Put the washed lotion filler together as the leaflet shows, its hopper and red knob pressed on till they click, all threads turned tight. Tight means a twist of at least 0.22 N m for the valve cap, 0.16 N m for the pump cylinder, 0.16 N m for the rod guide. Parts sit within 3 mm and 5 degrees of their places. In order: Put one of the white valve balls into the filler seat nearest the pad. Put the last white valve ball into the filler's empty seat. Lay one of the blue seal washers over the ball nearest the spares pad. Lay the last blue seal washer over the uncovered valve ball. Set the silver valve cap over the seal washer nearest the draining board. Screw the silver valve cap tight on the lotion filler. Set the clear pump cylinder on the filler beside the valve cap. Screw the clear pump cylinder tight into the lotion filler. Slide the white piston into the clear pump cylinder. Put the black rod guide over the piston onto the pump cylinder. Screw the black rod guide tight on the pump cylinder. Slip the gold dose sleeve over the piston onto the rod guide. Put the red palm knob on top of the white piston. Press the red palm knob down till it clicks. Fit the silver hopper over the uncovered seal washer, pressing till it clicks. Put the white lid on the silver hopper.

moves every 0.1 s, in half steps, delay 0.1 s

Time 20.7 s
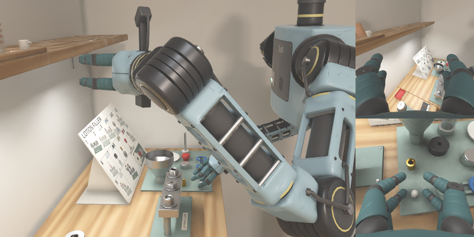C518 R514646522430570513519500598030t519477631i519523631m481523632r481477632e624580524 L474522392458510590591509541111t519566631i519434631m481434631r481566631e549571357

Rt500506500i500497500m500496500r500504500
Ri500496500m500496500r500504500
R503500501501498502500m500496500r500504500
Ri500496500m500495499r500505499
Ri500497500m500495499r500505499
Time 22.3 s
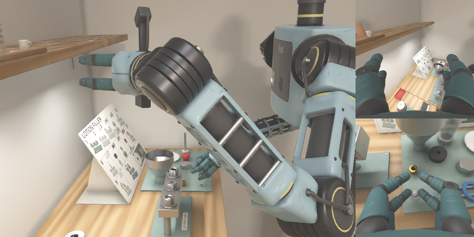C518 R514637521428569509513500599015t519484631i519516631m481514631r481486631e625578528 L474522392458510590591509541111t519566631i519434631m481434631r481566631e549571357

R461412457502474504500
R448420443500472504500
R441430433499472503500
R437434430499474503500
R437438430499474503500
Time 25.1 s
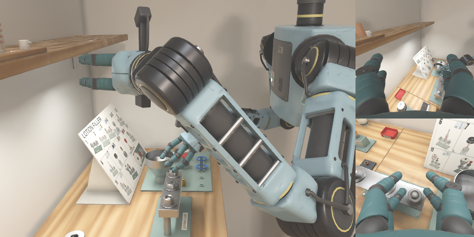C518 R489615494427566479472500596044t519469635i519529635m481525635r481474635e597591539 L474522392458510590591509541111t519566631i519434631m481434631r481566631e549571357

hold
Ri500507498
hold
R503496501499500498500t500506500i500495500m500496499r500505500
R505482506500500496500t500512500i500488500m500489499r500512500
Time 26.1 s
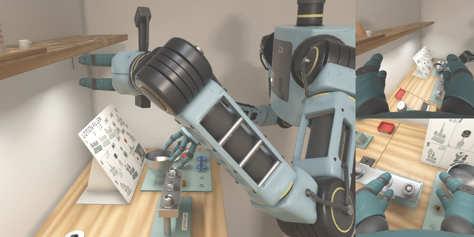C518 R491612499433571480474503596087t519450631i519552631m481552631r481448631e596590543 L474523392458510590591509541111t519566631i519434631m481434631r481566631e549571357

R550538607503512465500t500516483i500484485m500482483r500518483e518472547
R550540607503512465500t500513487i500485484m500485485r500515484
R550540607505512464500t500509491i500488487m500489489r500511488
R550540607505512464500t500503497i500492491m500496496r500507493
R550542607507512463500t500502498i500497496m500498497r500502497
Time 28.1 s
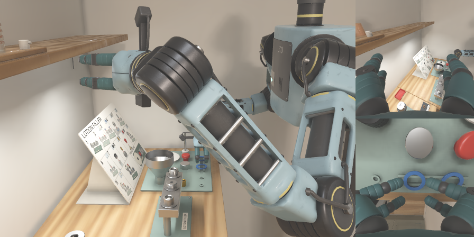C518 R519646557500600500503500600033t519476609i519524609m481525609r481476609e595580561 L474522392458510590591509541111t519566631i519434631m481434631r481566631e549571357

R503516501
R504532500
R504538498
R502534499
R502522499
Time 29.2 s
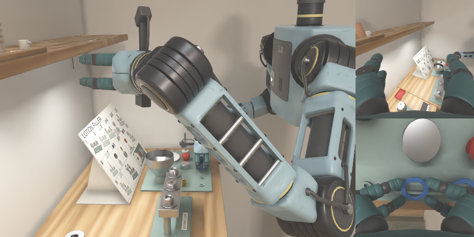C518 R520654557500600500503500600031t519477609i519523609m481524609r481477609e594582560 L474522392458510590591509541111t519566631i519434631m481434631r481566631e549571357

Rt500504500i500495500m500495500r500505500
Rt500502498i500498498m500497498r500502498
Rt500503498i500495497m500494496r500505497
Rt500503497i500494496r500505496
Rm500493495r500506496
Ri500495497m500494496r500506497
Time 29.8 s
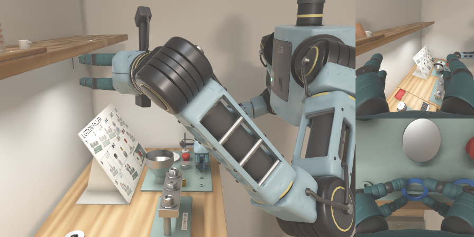C518 R520654557500600500503500600023t519481609i519520609m481521609r481480609e594582560 L474522392458510590591509541111t519566631i519434631m481434631r481566631e549571357

hold
Rm500495497
hold
R500488500
R502466499501496502500
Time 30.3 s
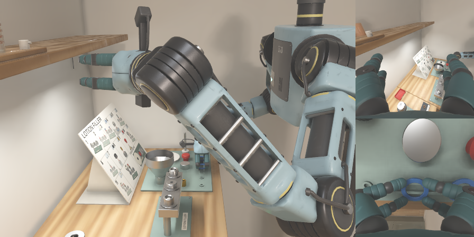C518 R520654557500600500503500600023t519480608i519519608m481520609r481480609e594582560 L474522392458510590591509541111t519566631i519434631m481434631r481566631e549571357

R501442493501486502500
R501422479500474500500
R501418455500466500500t500504498i500495497m500494496r500507495
R498430428500460500500t500505498i500494497m500493496r500508495
R496448404499460498500
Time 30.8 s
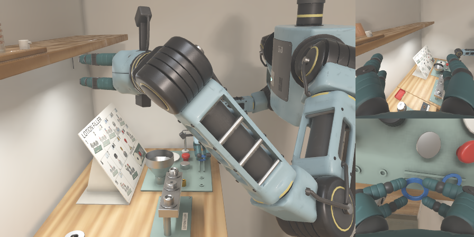C518 R519641554499600500489500599023t519480608i519519608m481520608r481480609e595579563 L474522392458510590591509541111t519566631i519434631m481434631r481566631e549571357

R495462389499460498500t500505497
R494470381499462498500e453520485
R494476378500462500500
R493476379500462500500
R488476379498460501500
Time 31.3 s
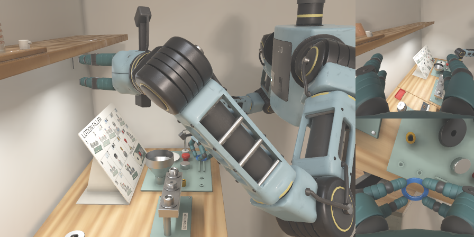C518 R518632529500600501459499591023t519480609i519519608m481520608r481480609e587582561 L474522392458510590591509541111t519566631i519434631m481434631r481566631e549571357

R482476380497460499500
R477476380497462499500
R472476382497462499500
R467476385498462501500
R461476388498460501500
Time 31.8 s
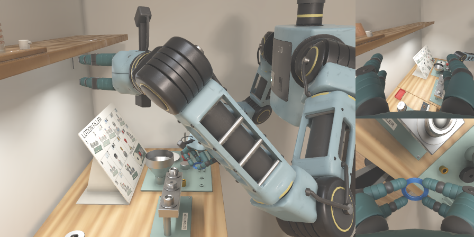C518 R513626502500600501434499575023t519480609i519519608m481520608r481480609e571588548 L474522392458510590591509541111t519566631i519434631m481434631r481566631e549571357

R458476389498460501500
R452474392498462501500r500509494
R449474394498462501500
R445474395498462501500
R445476395498462501500
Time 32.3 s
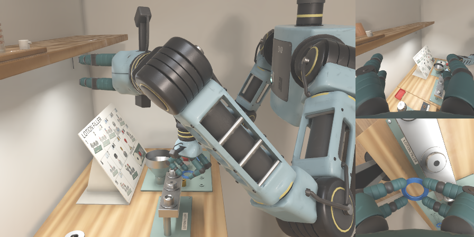C518 R502621476500600501414499551023t519481609i519519608m481520608r481480609e552588530 L474522392458510590591509541111t519566631i519434631m481434631r481566631e549571357

R447478399498464501500
R449484405498464501500
R460498426498468501500
R476516454496474502500
R489524481496484502500
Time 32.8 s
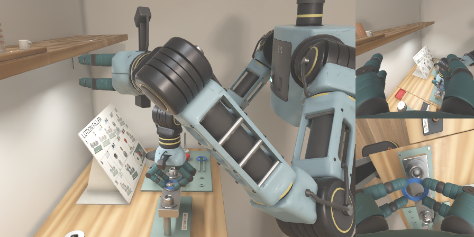C518 R491617455500600502404500526023t519481609i519519608m481520608r481480609e537578511 L474523392458510590591509541111t519566631i519434631m481434631r481566631e549571357

R497516495496492502500
R501506502
hold
hold
hold
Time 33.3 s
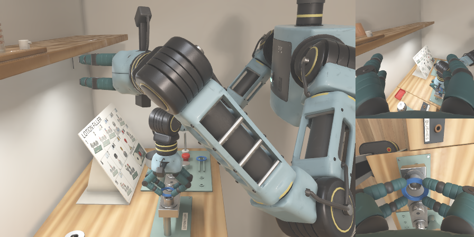C518 R488620451500600501401500517023t519481609i519519608m481520608r481480609e536577510 L474522392458510590591509541111t519566631i519434631m481434631r481566631e549571357

R503510501
R504522498
R504530498
R503530501
R504528503
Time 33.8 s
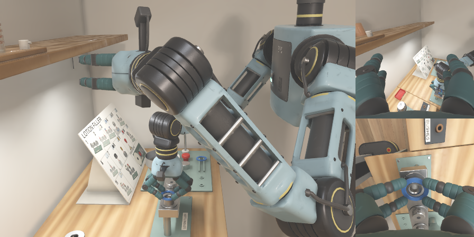C518 R488624450500600500401500517023t519481609i519519608m481520608r481480609e537577509 L474522392458510590591509541111t519566631i519434631m481434631r481566631e549571357

R501530502
R500520500t500503498i500495497m500495498r500506496
Rt500501500i500498499m500497500r500504498
hold
hold
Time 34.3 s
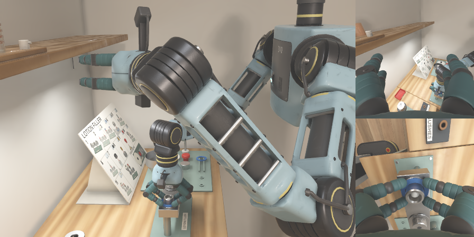C518 R489629451500600500401500517023t519481608i519519609m481520608r481481608e538578509 L474522392458510590591509541111t519566631i519434631m481434631r481566631e549571357

Ri500497498
Ri500498498m500498499r500503498
R502498499499498498500i500499500m500499500r500501500
Rt500499500i500501500m500501500r500499500
R502496499t500496500i500504500m500503500r500497500
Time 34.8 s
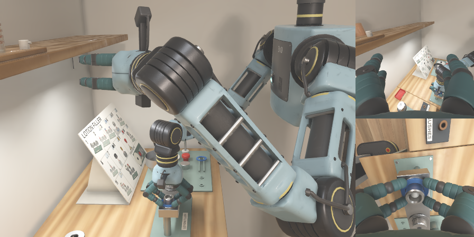C518 R489629451500600500401500516023t519481608i519519609m481520609r481480608e538578509 L474522392458510590591509541111t519566631i519434631m481434631r481566631e549571357

Ri500504500m500504500r500497500
hold
hold
Rt500499500i500501500r500499500
hold
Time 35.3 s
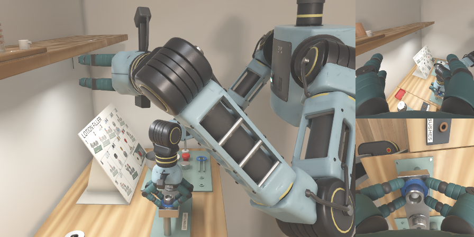C518 R488629450500600500401500516030t519477608i519523609m481524609r481477608e538578509 L474523391458510590591509541111t519566631i519434631m481434631r481566631e549571357

Rt500499501r500499501
R504494503
R502476504500504500500e491494504
R503454507500510500500
R510434522500522500500
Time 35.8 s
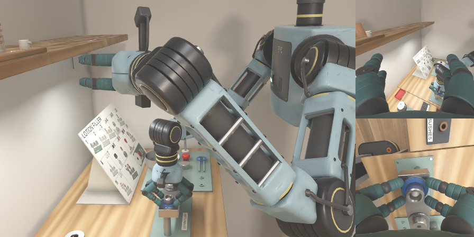C518 R489627450500600500401500516032t519476609i519524609m481525609r481476609e537578509 L474523392458510590591509541111t519566631i519434631m481434631r481566631e549571357

R520428541500532500500
R533450573500538500500
R544482596500538500500
R552508613502538499500
R555522618502536499500
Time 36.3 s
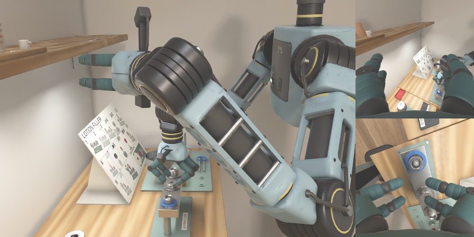C518 R494615461500600499408500539032t519476609i519524609m481525609r481476609e541582518 L474522392458510590591509541111t519566631i519434631m481434631r481566631e549571357

R555526618502536499500
R557528617502534499500e576520588
R555528618501534497500e578510589
R551530620501534497500
R547530620502536499500
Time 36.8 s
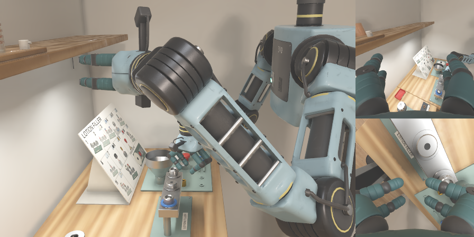C518 R506621488499600499422500563032t519476609i519524609m481525609r481476609e559589539 L474522392458510590591509541111t519566631i519434631m481434631r481566631e549571357

R543530621502536499500
R538528624502534499500
R531528625502534499500
R527528625502534499500
R522528625502536499500
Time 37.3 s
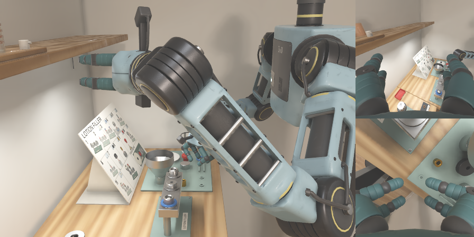C518 R515627515500600499442501582032t519476609i519524609m481525609r481476609e579585556 L474522392458510590591509541111t519566631i519434631m481434631r481566631e549571357

R517528627502534499500
R513528627502534499500
R510528626502534499500
R509528624503534501500e531472523
R510528626503534501500
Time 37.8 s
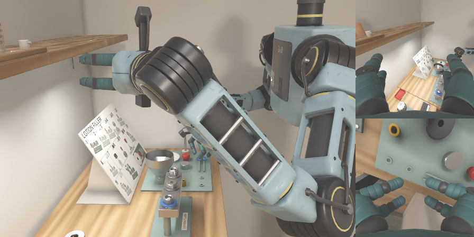C518 R518634544501600499467502594032t519476609i519524609m481525609r481476609e592578565 L474522392458510590591509541111t519566631i519434631m481434631r481566631e549571357

R509528624502534499500
R507528621502534499500
R506530608502532499500
R506538577503526501500
R504542545503520501500
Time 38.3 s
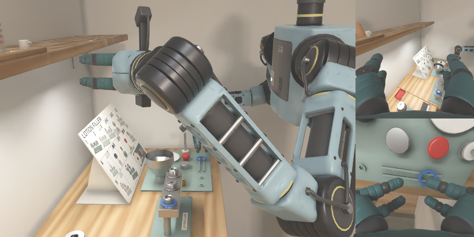C518 R520641572501600499493502600032t519476609i519524609m481525609r481476609e595574568 L474522392458510590591509541111t519566631i519434631m481434631r481566631e549571357

R504532518503512501500
hold
hold
hold
R502500499500500500500
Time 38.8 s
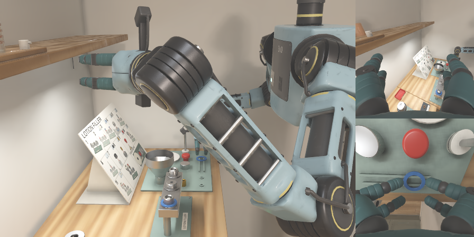C518 R521646577500600500502500600032t519476609i519524609m481525609r481476609e595576566 L474522392458510590591509541111t519566631i519434631m481434631r481566631e549571357

R502502499
R502516499
R504530498500502500500
R504536498
R502532499
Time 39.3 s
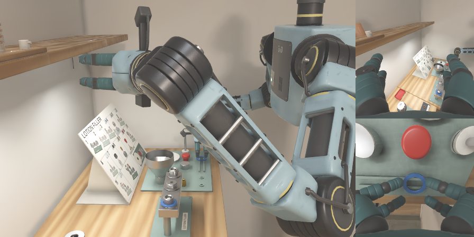C518 R521650577501600499503500600032t519476609i519524609m481525609r481476609e594577566 L474522392458510590591509541111t519566631i519434631m481434631r481566631e549571357

R502520499501500502500
R502510499
hold
hold
hold
Rm500500501
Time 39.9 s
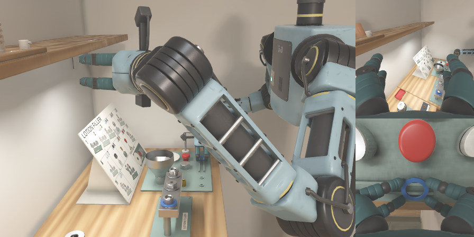C518 R521654577500600500503500600032t519476609i519524609m481524609r481476609e593578564 L474522392458510590591509541111t519566631i519434631m481434631r481566631e549571357

Rt500505500i500495500m500495501r500505500
hold
Rt500505500i500495500m500495500r500505500
Rt500501500i500498500
Rt500502498i500497498m500497498r500503498
Rt500503498i500496497m500495497r500505497
Rt500504498i500495497
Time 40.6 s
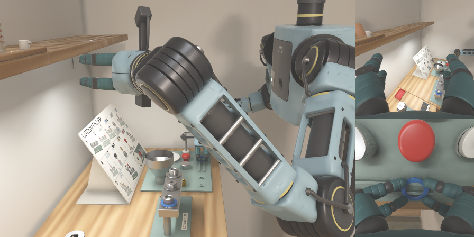C518 R521654577500600500503500600024t519480609i519520609m481521609r481480609e593578564 L474522392458510590591509541111t519566631i519434631m481434631r481566631e549571357

Rm500495497r500505497
Rt500504498i500494497m500494497r500506497
Rt500504497i500494496m500493496r500507496
hold
Rt500505496i500492495m500492495r500508495
R502488499500498500500
R502466499500494500500
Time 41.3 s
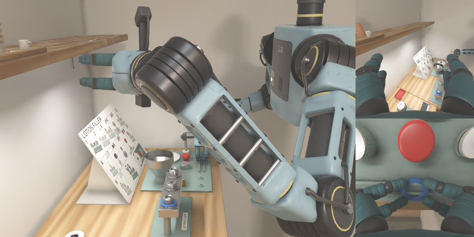C518 R521654577500600500503500600023t519481608i519520609m481520609r481481609e593578564 L474522392458510590591509541111t519566631i519434631m481434631r481566631e549571357

R499442494500484500500
R494422483500470500500
R488418461500458500500e500472531
R478424437500452500500e486478527
R472440414499450498500e473490518
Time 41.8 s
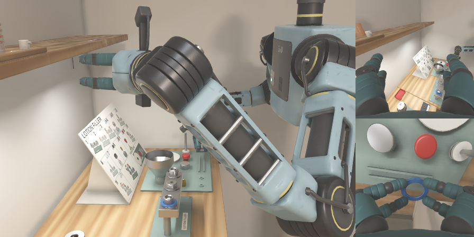C518 R520641574500600501487499599023t519481608i519520609m481521609r481481608e595574568 L474522392458510590591509541111t519566631i519434631m481434631r481566631e549571357

R466454398497452499500
R465464390497452499500
R463468387498454501500
R463470387498454501500
R461470388498454501500
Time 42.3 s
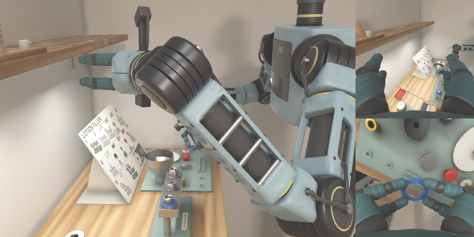C518 R512630552500600501451500587023t519481608i519520609m481521609r481481608e586574570 L474522392458511590591509541111t519566631i519434631m481434631r481566631e549571357

R461470388498452501500
R461470388498452501500
R463470387498454501500
R464468389498454501500
R464468389498454501500
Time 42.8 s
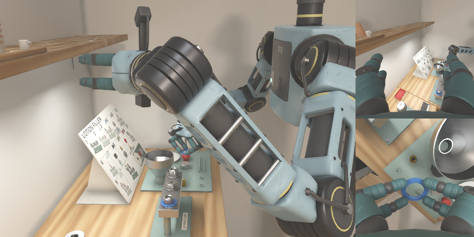C518 R503624526500600501422500563023t519481608i519520609m481521609r481481608e569580562 L474522392458511590591509541111t519566631i519434631m481434631r481566631e549571357

R462468389498454501500
R464472393498454501500e411490450
R468478402500456500500e418482455
R476494423498462501500e440484463
R486514453498470501500
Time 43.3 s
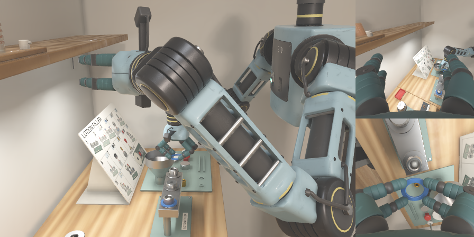C518 R495618503500600501406500534023t519481608i519520609m481521609r481481608e550580550 L474523392458510590591509541111t519566631i519434631m481434631r481566631e549571357

R494522478498480501500
R500516496498490501500
hold
hold
hold
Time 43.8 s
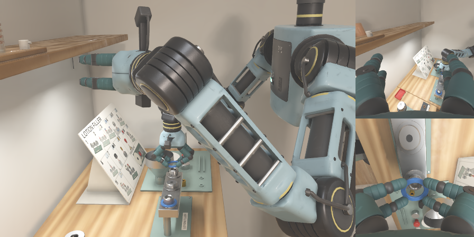C518 R492620494500600500401500516023t519481608i519520609m481521609r481481608e546580546 L474522392458510590591509541111t519566631i519434631m481434631r481566631e549571357

R501512502
R501524502499500498500
R501532502
R501532502
R503530501
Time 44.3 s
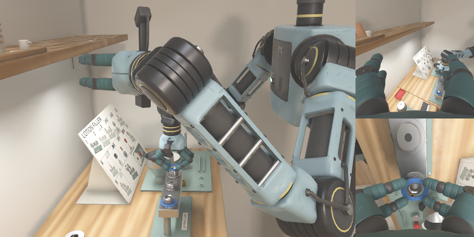C518 R491624494501600500401501516023t519481608i519520609m481521609r481481608e547580546 L474522392458510590591509541111t519566631i519434631m481434631r481566631e549571357

R503528501
R500524500
R500510500
hold
hold
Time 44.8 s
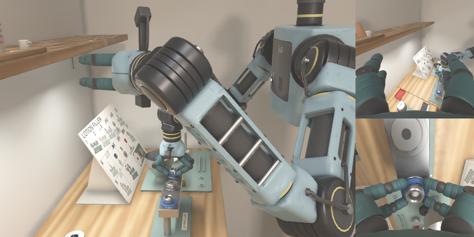C518 R492629494501600500401501516023t519481607i519520609m481521609r481481607e548581546 L474522392458510590591509541111t519566631i519434631m481434631r481566631e549571357

hold
Rt500504498
Rt500502500i500495497m500494497r500504499
R500500500t500498501i500500499m500500499r500499501
Rt500495502i500504501m500503501r500495502
Rt500495501i500505501m500504501r500495501
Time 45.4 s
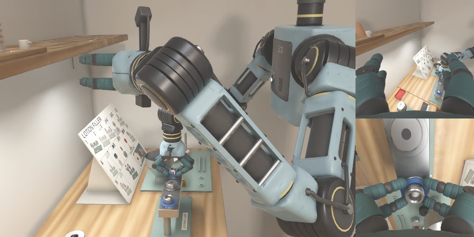C518 R492629494500600500401500516024t519480608i519520608m481520608r481480608e548581546 L474522392458510590591509541111t519566631i519434631m481434631r481566631e549571357

R503498501t500496501i500504501m500504501r500495501
hold
Rm500501500r500499500
Rt500501500
Rt500501500r500501500
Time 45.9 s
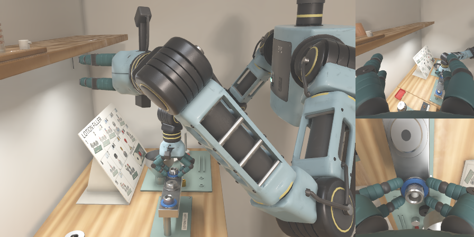C518 R491629494501600500401501516033t519476609i519524609m481525609r481475609e548581546 L474522392458510590591509541111t519566631i519434631m481434631r481566631e549571357

R501494502
R501480502
R503464501
R503458501
R504460503
R501474502
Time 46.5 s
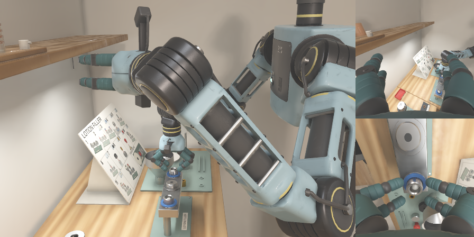C518 R491623494500600500401500516032t519476609i519524609m481525609r481476609e547580546 L474522392458510590591509541111t519566631i519434631m481434631r481566631e549571357

hold
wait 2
Rt500499500
R504498503t500495507i500505507m500505507r500495507
Rt500483517i500518518m500518518r500482518
Rt500470520i500532521m500532521r500468521
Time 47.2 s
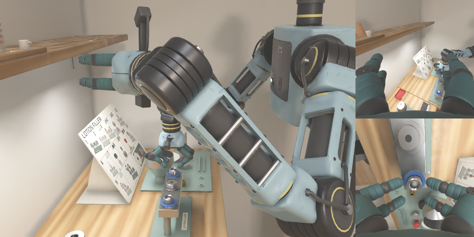C518 R491620494501600500401501516035t519474611i519525611m481526611r481475611e546580546 L474522392458510590591509541111t519566631i519434631m481434631r481566631e549571357

Rt500467514i500532515m500531515r500468515
Rt500479505i500525505m500525505r500475505
Rt500489500
hold
hold
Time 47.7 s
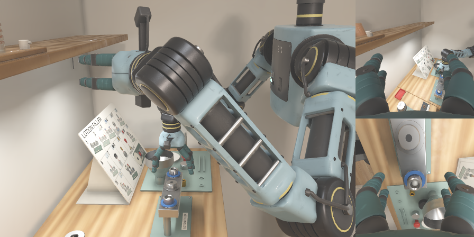C518 R491620494501600500401501516111t519437632i519564631m481564631r481436631e546580546 L474522392458510590591509541111t519566631i519434631m481434631r481566631e549571357

R503480505500488500500t500505500i500493500m500493500r500506500
R505462515501474502500t500512500i500487500m500487500r500513500e484476528
R509456542500460500500t500511500i500488500m500488500r500512500e489460556
R512462572500452500500t500511500i500488500m500488500r500511500e505456575
R517476599500446500500t500511500i500488500m500488500r500511500
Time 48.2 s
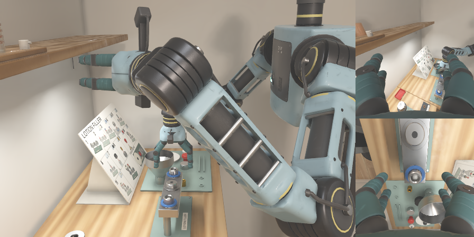C518 R492615497500600500400500503094t519445631i519555631m481555631r481445631e545576551 L474523391458510590591509541111t519566631i519434631m481434631r481566631e549571357

R519486613500444500500t500511500i500488500m500488500r500512500
R520492619499442498500t500511500i500488500m500488500r500511500
R519492622499442498500t500511500i500488500m500488500r500511500
R519494622500442500500t500511500i500488500m500488500r500512500
R521496621500442500500t500510500i500490500m500490500r500511500
